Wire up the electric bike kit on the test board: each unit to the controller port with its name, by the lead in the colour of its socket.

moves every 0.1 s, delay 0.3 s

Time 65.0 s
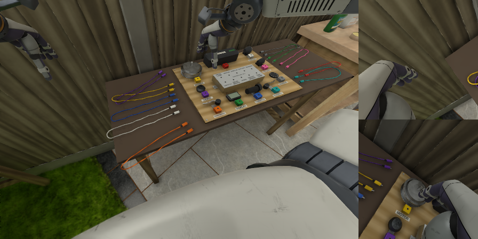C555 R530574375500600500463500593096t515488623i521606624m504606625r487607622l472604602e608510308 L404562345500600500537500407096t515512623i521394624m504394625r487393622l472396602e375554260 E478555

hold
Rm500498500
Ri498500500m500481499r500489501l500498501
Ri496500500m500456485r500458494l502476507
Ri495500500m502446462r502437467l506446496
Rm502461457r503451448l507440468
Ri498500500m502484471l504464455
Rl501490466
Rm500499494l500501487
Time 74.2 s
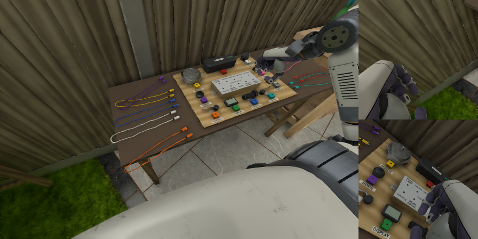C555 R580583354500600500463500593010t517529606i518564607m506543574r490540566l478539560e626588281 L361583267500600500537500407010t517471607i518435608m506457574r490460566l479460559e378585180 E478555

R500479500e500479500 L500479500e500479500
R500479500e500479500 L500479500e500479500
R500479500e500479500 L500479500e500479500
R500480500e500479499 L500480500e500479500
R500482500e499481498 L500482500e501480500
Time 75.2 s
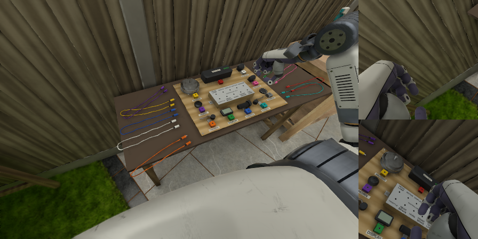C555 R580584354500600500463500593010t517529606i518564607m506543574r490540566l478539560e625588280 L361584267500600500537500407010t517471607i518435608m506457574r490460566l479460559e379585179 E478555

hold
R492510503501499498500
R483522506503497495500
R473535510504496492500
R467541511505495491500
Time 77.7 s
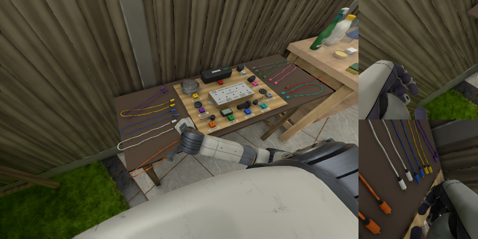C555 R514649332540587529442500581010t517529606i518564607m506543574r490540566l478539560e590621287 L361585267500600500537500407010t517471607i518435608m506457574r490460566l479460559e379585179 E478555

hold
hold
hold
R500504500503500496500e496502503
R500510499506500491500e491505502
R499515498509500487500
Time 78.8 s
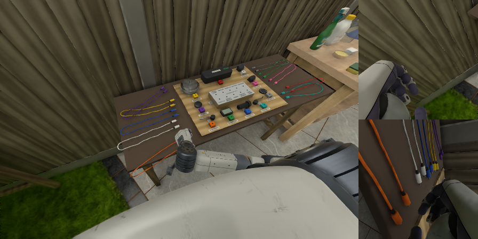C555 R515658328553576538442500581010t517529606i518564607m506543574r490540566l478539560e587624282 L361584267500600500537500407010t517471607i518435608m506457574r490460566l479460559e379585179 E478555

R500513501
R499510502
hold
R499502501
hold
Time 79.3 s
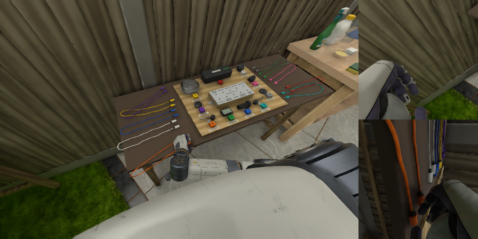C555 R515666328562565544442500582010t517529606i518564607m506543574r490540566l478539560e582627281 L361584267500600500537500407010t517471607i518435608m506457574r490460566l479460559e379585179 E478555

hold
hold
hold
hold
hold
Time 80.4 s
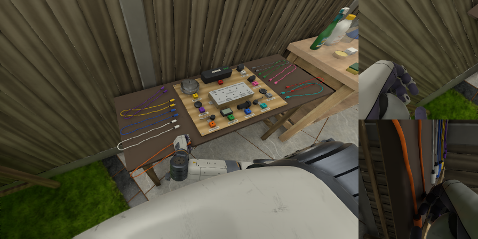C555 R515667328562565544442500582010t517529606i518564607m506543574r490540566l478539560e582627281 L361584267500600500537500407010t517471607i518435608m506457574r490460566l479460559e379585179 E478555

R500502500
R500503500t501500501
R500500500i500501501
hold
hold
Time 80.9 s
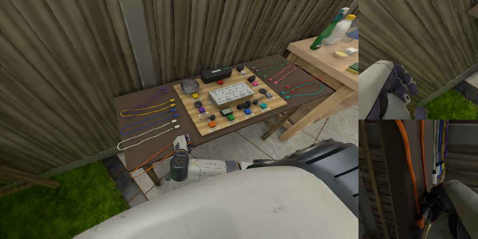C555 R515668328562565544442500582010t517529606i518564607m506543574r490540566l478539560e582627280 L361584267500600500537500407010t517471607i518435608m506457574r490460566l479460559e379585179 E478555

hold
hold
hold
Rt501505500i500495500
hold
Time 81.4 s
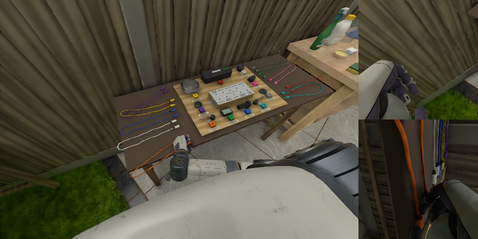C555 R515668328562565544442500581010t517529607i518565608m506543574r490540566l478539560e582627280 L361585267500600500537500407010t517471607i518435608m506457574r490460566l479460559e379585179 E478555

Ri501495500
Rt500502500i501494500
hold
Rt500498500i500499499
Rt501509494i502490493m500500498r500500498l501500498
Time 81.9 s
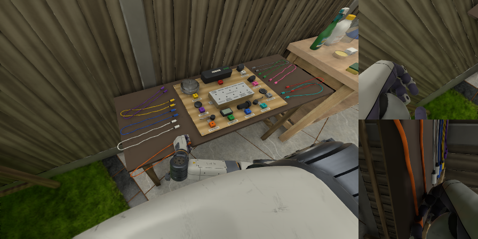C555 R515668328562565544442500581003t517534606i518560608m506543574r490540566l478539560e582627280 L361584267500600500537500407010t517471607i518435608m506457574r490460566l479460559e379585179 E478555

Rt503520487i504480486m500500497r500500497l501500497
Rt504523485i505478484m500500497r500500497
R500497500t504525483i506476482m500500497r500500497l501500497
R500494500t504526481i506475480m500500497r500500497
R500489500t503527480i506474480m500500497r500500497l500500498
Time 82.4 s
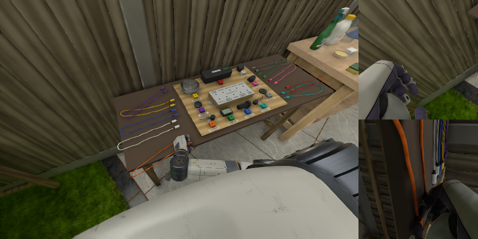C555 R515668328562565544442500582001t518534606i519558607m506543572r490540564l479539558e582627280 L361584267500600500537500407010t517471607i518435608m506457574r490460566l479460559e379585179 E478555

R500485500t502524483i505477484m500500497r500500497l500500498
R500482500t501520487i504481487m500500497l500500498
R500481500t500515490i503484490m500500497r500501497l500501498
R500487500t500514491i503486491m500500497l500501498
Rm500500497l500501498
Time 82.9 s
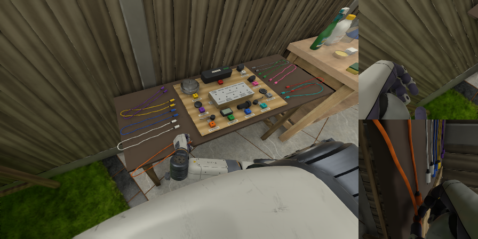C555 R515663328562565544442500581001t519535607i519558609m506544567r490540559l479539554e582627281 L361584267500600500537500407010t517471607i518435608m506457574r490460566l479460559e379585179 E478555

Rm500501498r500501499
hold
R500500500
R500494504499501503500m500501500r499501499l500501500
R499484510498503507500
R498473517497504512500
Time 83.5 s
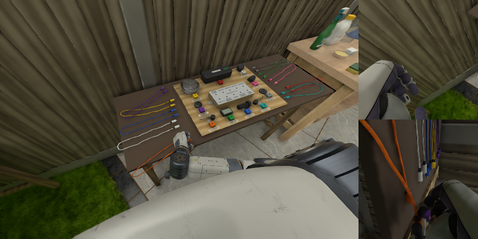C555 R515659328562565544442500581002t518534607i518558609m506544563r490541557l478541551e582626281 L361584267500600500537500407010t517471607i518435608m506457574r490460566l479460559e379585179 E478555

R498464522496506515500e502495513
R501462525496507518500e504493514
R505465526496507519500
R510473525495507519500
R515479523495507519500
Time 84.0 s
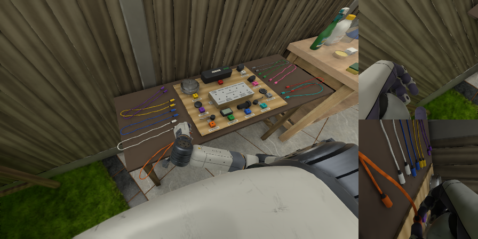C555 R514648335552577537448495585002t518534607i518558609m506545563r490542556l478541551e583625284 L361584267500600500537500407010t517471607i518435608m506457574r490460566l479460559e379585179 E478555

R520484523495507520500
R522489522496507519500
R525492522496507519500
R525494520496507519500
R526495517496507520500
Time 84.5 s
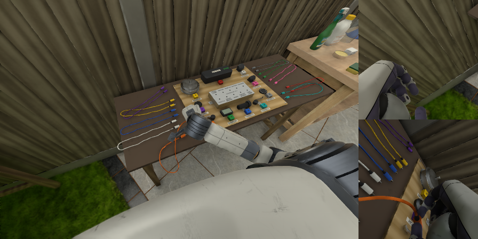C555 R520637346528593525462487591002t518534607i518558609m506545563r490542556l478541551e590621287 L361585267500600500537500407010t517471607i518435608m506457574r490460566l479460559e379585179 E478555

R526498513495507519500
R526500510495507519500
R525502506495507519500
R524504502496508519500
R524505498496508519500
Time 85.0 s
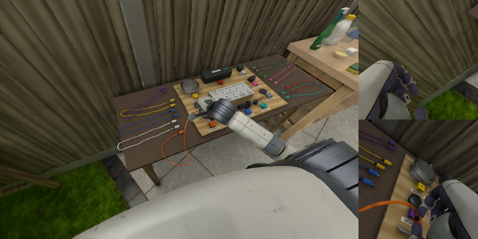C555 R531635354499599516478484596002t518534607i518558609m506545563r490542556l478541551e604614280 L361585267500600500537500407010t517471607i518435608m506457574r490460566l479460559e379585179 E478555

R523507495495507519500
R523509493495507519500
R522512493495507519500
R522513494495507519500
R522517497495507519500
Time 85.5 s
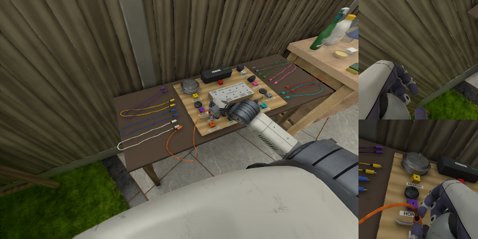C555 R542637354468594510495488599002t518534607i518558609m506545563r490542556l478541551e614609266 L361585267500600500537500407010t517471607i518435608m506457574r490460566l479460559e379585179 E478555

R522522502496507519500e508489484
R519524505496506516500e508490493
R515520507497505512500
R510515506498503508500t502517489i504483488r500501500
R505507503499502504500t501514492i503486491
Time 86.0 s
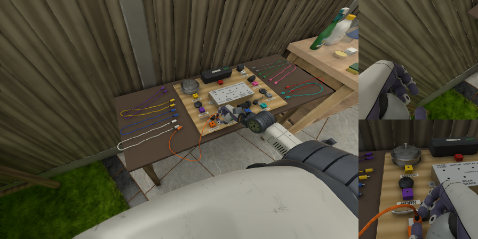C555 R552645353440580509510496599002t518534607i518558609m506545563r490542556l478541551e618604252 L361585267500600500537500407010t517471607i518435608m506457574r490460566l479460559e379585179 E478555

hold
hold
hold
hold
hold
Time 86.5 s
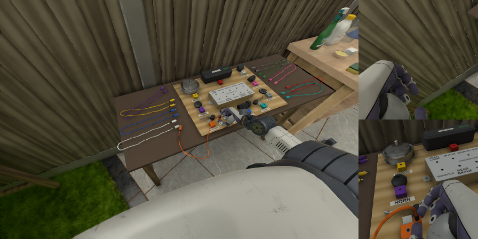C555 R555650354433574509514500599002t518535607i519558609m506545563r490543556l478542551e620602252 L361584267500600500537500407010t517471607i518435608m506457574r490460566l479460559e379585179 E478555

hold
hold
hold
hold
R491505502500499502500
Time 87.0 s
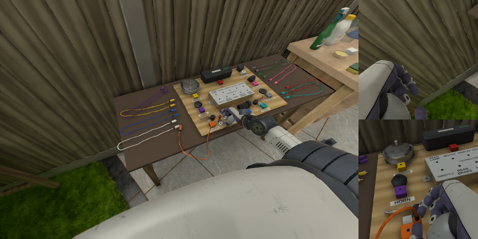C555 R555650354433574509514500599002t517535606i519558609m506545563r490543556l478542551e620602252 L361584267500600500537500407010t517471607i518435608m506457574r490460566l479460559e379585179 E478555

R483509504501499503500
R483512504
R488511502501500501500
R494511500
R498509500
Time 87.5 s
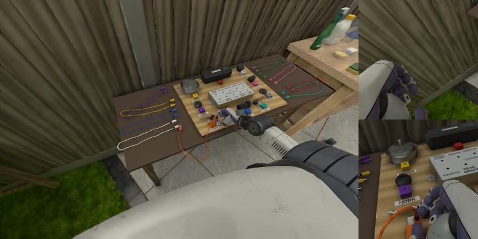C555 R550652355431572509513500599002t517535606i519558609m506545563r490543556l478542551e618604253 L361584267500600500537500407010t517471607i518435608m506457574r490460566l479460559e379585179 E478555

R500507500
R501506500
Rt502515491i503484489
Rt502518489i503482487
R500504500499500500500t502521487i504479485
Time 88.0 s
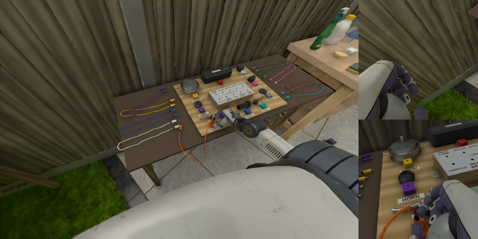C555 R548656356431571510513499599002t517535606i519558609m506545563r490543556l478542551e615608254 L361584267500600500537500407010t517471607i518435608m506457574r490460566l479460559e379585179 E478555

Rt503524484i505477482
Rt503526482i505475480
R500504499t504528479i506473477
R500504499500500500500
R501505499500501500500
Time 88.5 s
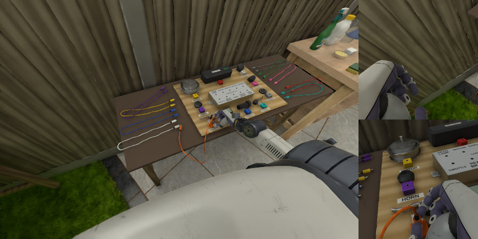C555 R548656356431571510513499599002t518534606i519558608m506545563r490543556l478542551e615608254 L361585267500600500537500407010t517471607i518435608m506457574r490460566l479460559e379585179 E478555

R501506499500503500500
R500506498500506499500
R500507498500508499500
R500507498500510500500
R500507498499512500500
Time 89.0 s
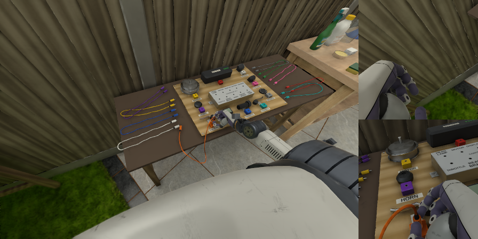C555 R549656356431571512516498599002t519535606i519558608m506545563r490543556l478542551e614609253 L361585267500600500537500407010t517471607i518435608m506457574r490460566l479460559e379585179 E478555

R499507497499513500500
R500507497499513499500
R500507498499511500500
hold
R499505499499502500500
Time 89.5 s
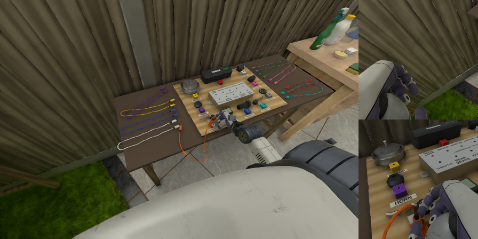C555 R549657356434571525533497594002t520535606i519558608m506545563r490543556l478542551e600619243 L361585267500600500537500407010t517471607i518435608m506457574r490460566l479460559e379585180 E478555

hold
hold
R499505500499492500500
R499505501499484500500
R500505501499480500500
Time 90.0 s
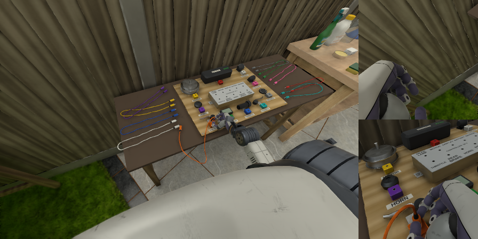C555 R549657356436571530540498591001t520535606i519558608m506545563r490543556l478542551e591624239 L361584267500600500537500407010t517471607i518435608m506457574r490460566l479460559e379585179 E478555

R500505501499482500500
R501506500499491499500
R500507499500503499500
R500507497500511500500
R500508497499514500500
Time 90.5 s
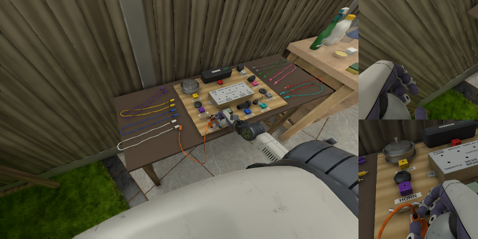C555 R548657356431571514517497599001t521535606i519558608m506545563r490543556l478542551e610612250 L361584267500600500537500407010t517471607i518435608m506457574r490460566l479460559e379585179 E478555

R500508498498514500500
R500509498498514500500t500527479i506472476
R500508498499510500500
hold
R500508499
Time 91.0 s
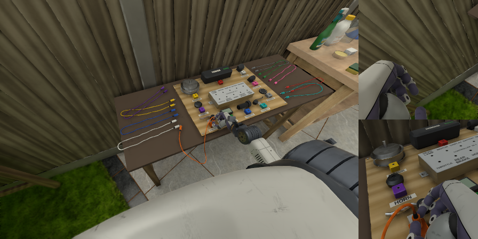C555 R549657356435571526534497594001t521535606i519558608m506545563r490543556l478542551e599620243 L361585267500600500537500407010t517471607i518435608m506457574r490460566l479460559e379585180 E478555

hold
hold
R500505500t499515491i503483490
R500502500t500499500i500499500
R500501501t500498500i500502500
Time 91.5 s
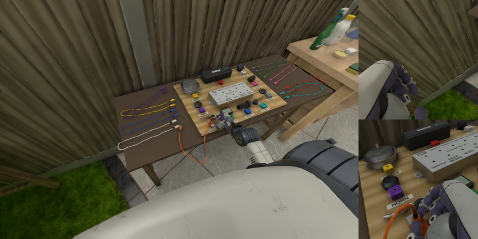C555 R549657356436571531540497591001t520535606i519558608m506545563r490543556l478542551e591624239 L361585267500600500537500407010t517471607i518435608m506457574r490460566l479460559e379585180 E478555

R499501501t501496501i500505500
Rt500496500
R498499501
Rt499500500m500499505r500499504l500499503
Rt498501500m500499506
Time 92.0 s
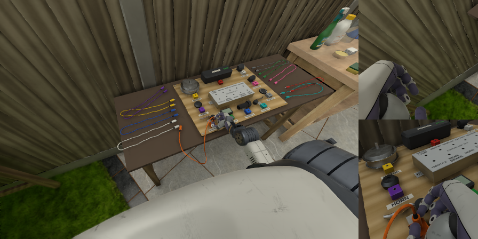C555 R548657356436571530540498591006t521532607i519561608m506545563r490543556l478542551e591624239 L361584267500600500537500407010t517471607i518435608m506457574r490460566l479460559e379585179 E478555

Rt498501500m500500506r500497504l501497504
Rt498500500i499500499m500500506r500499505l501499504
Rt499500500m500499505r500499505l501499504
Rt499505500i500495500m500499504r500500504l500500504
hold
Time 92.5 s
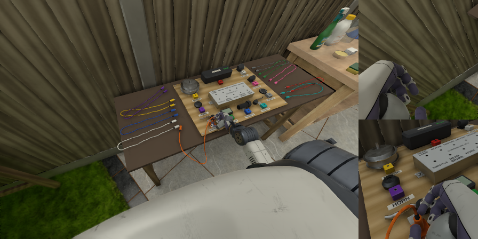C555 R548657356436571530540498591007t519531606i518563608m506544569r490540561l478539555e590624239 L361584267500600500537500407010t517471607i518435608m506457574r490460566l479460559e379585179 E478555

Ri501495500
Rt500498500i500499499
Rt501509494i502489493m500500499r500500499l501500499
Rt503520487i505480486m500500497r500500497l501500497
Rt504528480i506475480m500500497
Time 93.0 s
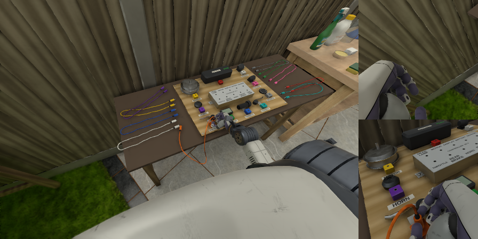C555 R548657356436571530540498591002t517534607i518559609m506543574r490540566l478539560e590624239 L361584267500600500537500407010t517471607i518435608m506457574r490460566l479460559e379585179 E478555

Rm500500497r500500497l501501497
Rt504529479i506474479m500500497r500500497l501501497
Rm500500497
Rt504528478i506473478m500500497r500500497l500500498
hold
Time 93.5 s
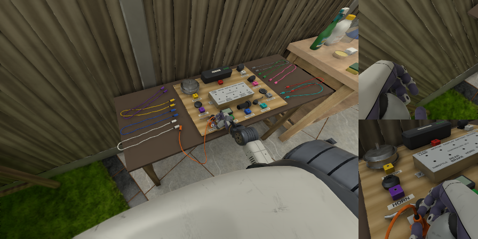C555 R548657356436571530540498591001t518535606i519558608m506543570r490540562l479539556e590624239 L361584267500600500537500407010t517471607i518435608m506457574r490460566l479460559e379585179 E478555

Rm500500497r500501497l500500498
hold
Rm500500497l500501498
hold
Rm500501498r500501499l500501499
R500500501500498500500
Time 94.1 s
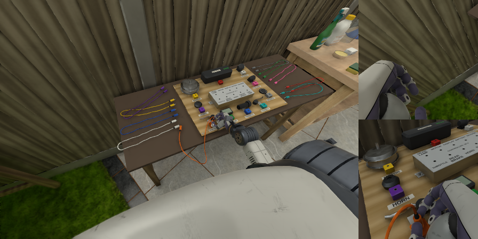C555 R548657356436571530540498591000t518535607i519558608m506543565r490541558l479540553e590624239 L361584267500600500537500407010t517471607i518435608m506457574r490460566l479460559e379585179 E478555

R501500501501492499500
R501500501503485499500m500501500r499501499l500501500
R500500501503480499500
R501501501502481500500
R501503501501492500500
R500506500502504499500
